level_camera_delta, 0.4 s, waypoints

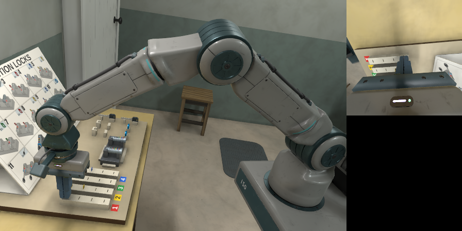R -200 509 480, 0 100 1, -100 0 3, 0. Base. Camera 1390, 7 47 88, 99 -14 0

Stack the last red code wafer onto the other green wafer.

R512461535500500500499
